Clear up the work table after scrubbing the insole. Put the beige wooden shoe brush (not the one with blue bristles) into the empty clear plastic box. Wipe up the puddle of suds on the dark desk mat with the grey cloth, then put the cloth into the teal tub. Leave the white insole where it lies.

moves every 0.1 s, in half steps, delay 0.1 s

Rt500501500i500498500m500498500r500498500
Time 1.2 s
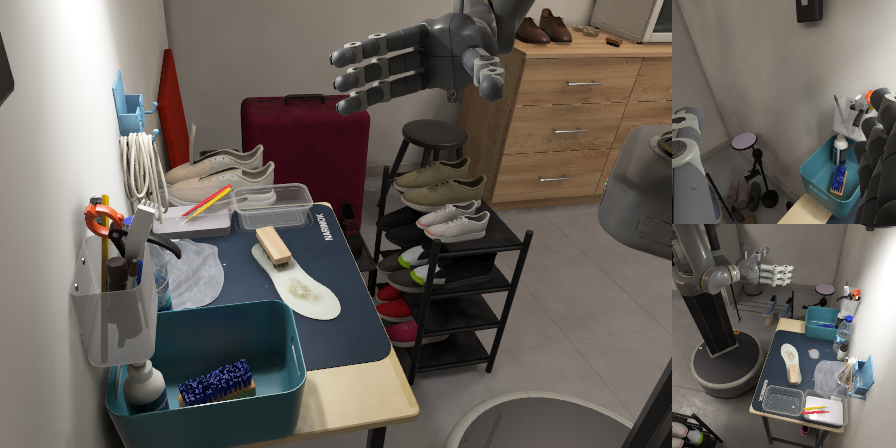C533 R525548400449507414416517551152t500408676i530590678m500590678r470590678e601456436

Rt500493496
Rt500508503i500483505m500483505r500483505
Rt500510504i500483505m500483505r500483505
Ri500483505m500483505r500483505
Rt500508502i500487502m500487502r500483503
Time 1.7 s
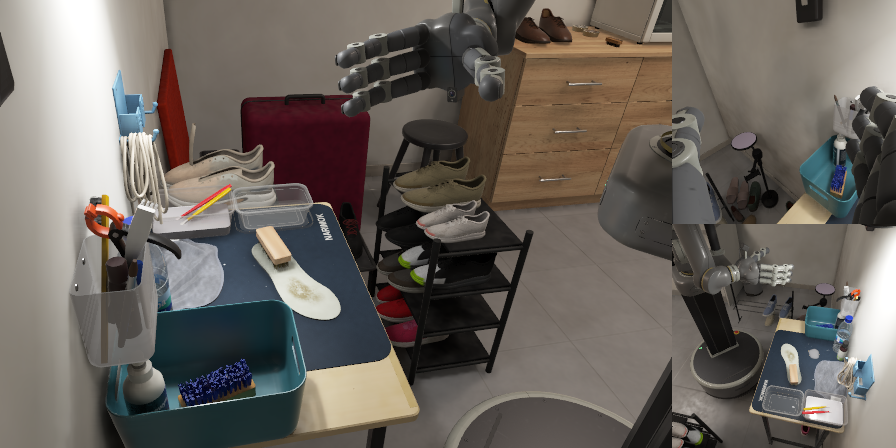C533 R525548400449507414416517551143t500411677i530578682m500578682r470578682e601456436

Rt500506501i500490501m500490501r500483502
Rt500505501i500493500m500493500r500483502
Rt500507501i500493500m500493500r500483501
Rt500508501i500494499m500494499r500483500
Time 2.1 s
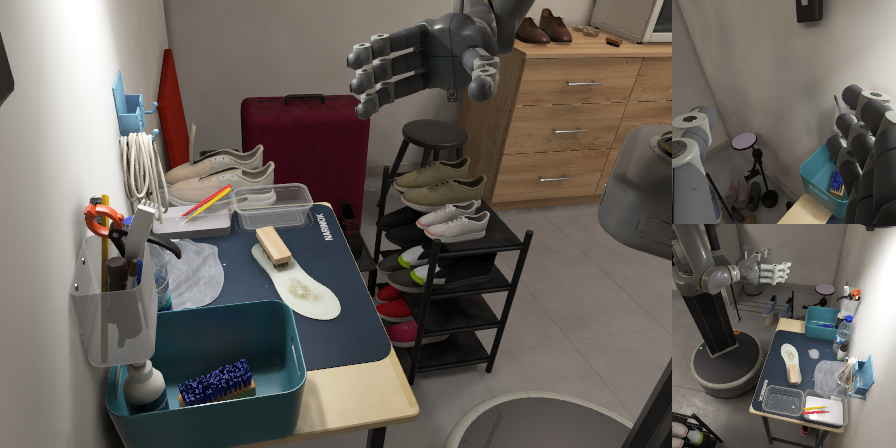C533 R525548400449507414416517551121t500420680i530564684m500564684r470558685e601456436

Rt500508501i500494499m500494499r500483499
Rt500508500i500494499m500494499r500483498
Rt500509500i500494499m500494499r500483498
Rt500510500i500494499m500494499r500483497
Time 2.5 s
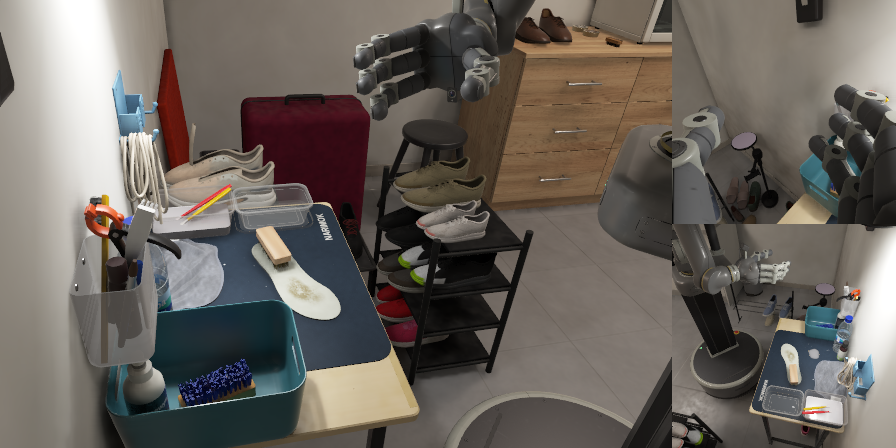C533 R525548400449507414416517551105t500428681i530556683m500556683r470537685e601456436

R495504506502504496500t500511500i500494499m500494499r500483497
R484512515503512488500t500512499i500494499m500494499r500484496
R476520522504520482500t500511498i500495498m500495498r500484494
R472524527506524478500t500511498i500495498m500495498r500484494
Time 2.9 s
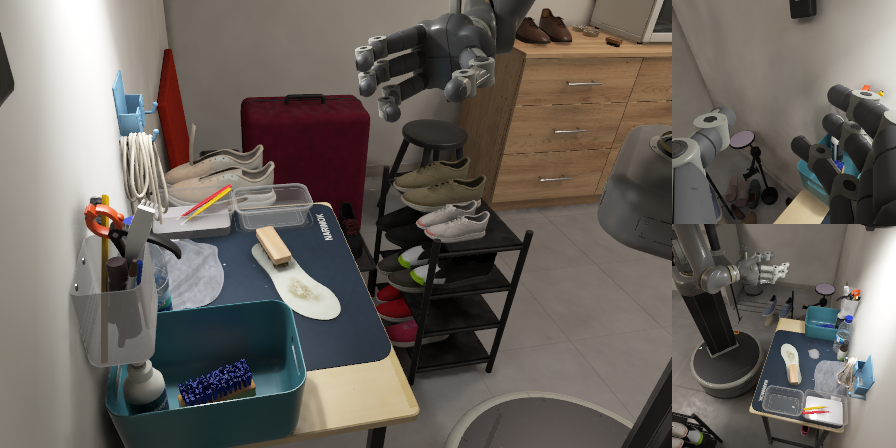C533 R523549402446510416419520554086t500440681i530549682m500549682r470517681e602456435

R470524530508526477500t500511497i500496498m500496498r500485493
R469526532509528476500t500511497i500495498m500495498r500485493
R469526532508528475500r500486492
R468526531508528475500r500486491
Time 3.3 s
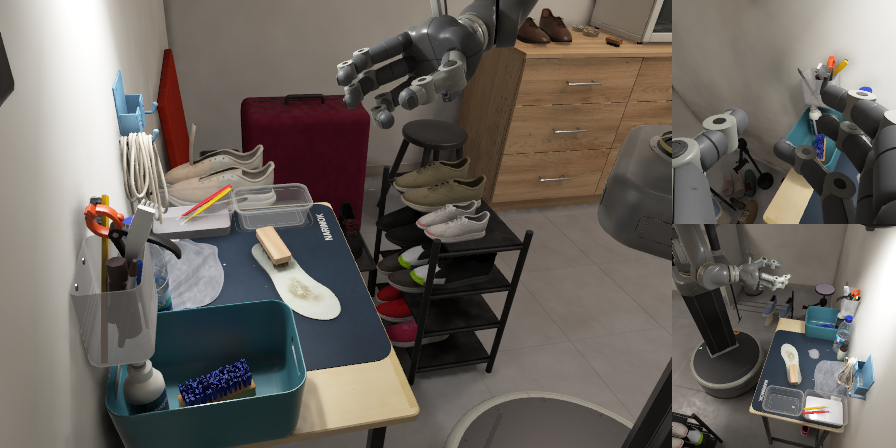C533 R516555408435524428435529570067t500453678i530543679m500543679r470498673e605454431

R468526531509528476500t500502499r500488492
R468526531509528476500r500492493
R468526529508528477500r500495494
R468526529508530477500r500497495
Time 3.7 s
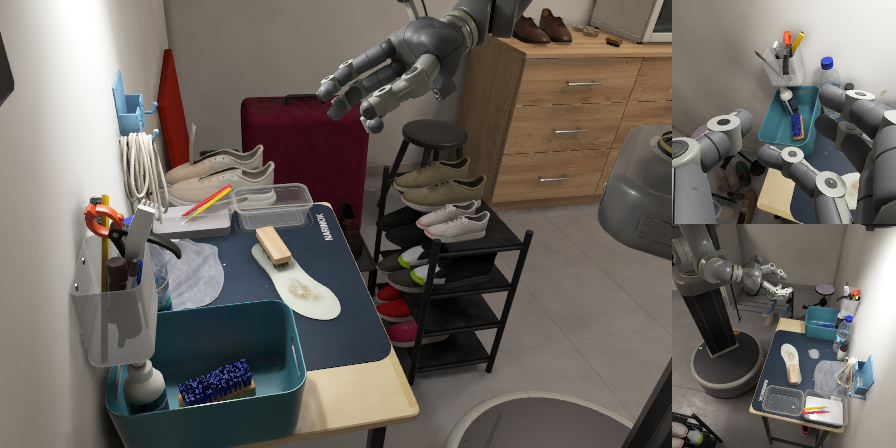C533 R509562416427541444457536583060t500457676i530541678m500541678r470483663e609453427

R468526529509530476500r500497495
R468526529509528476500r500497495
R468528529508528477500r500497495
R468530529508530477500r500498495
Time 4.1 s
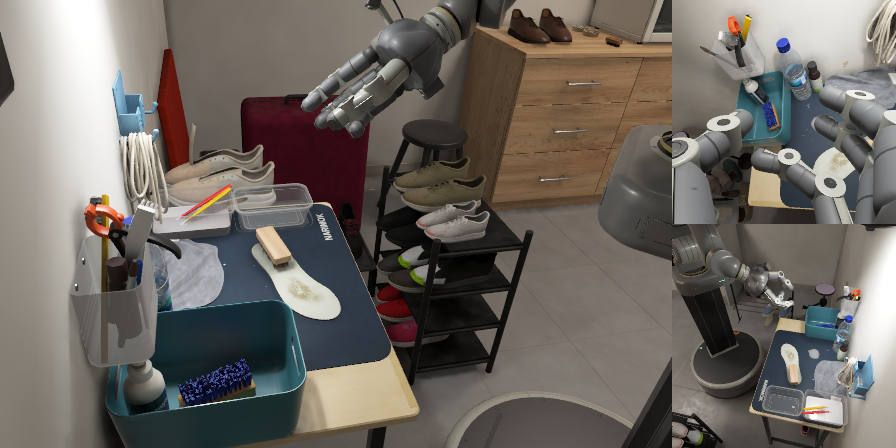C533 R502568423426557463482537591060t500458676i530541678m500541678r470480657e610452424

R469530527510530478500r500498495
R470532526509530480500r500498495
R470534526509532480500r500498495
R468536525511532481500r500498495
